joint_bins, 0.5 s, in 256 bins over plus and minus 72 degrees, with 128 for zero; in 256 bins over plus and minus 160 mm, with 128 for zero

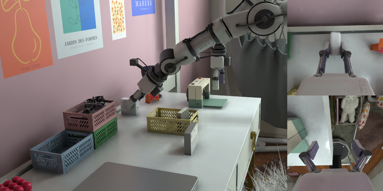R joints 108 -24 60 10 -47 16, 648 -23 792, 0 0 -100, 0 -100 0, 96. L joints 90 8 30 27 -17 -34, 885 326 807, 71 -4 -71, -7 -100 0, 28. Torso joints 608. Camera 354 1350 1151, 41 -87 -27, -91 -41 -5

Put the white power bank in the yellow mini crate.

128 128 128 128 128 128 255 144 128 147 123 131 132 60 128
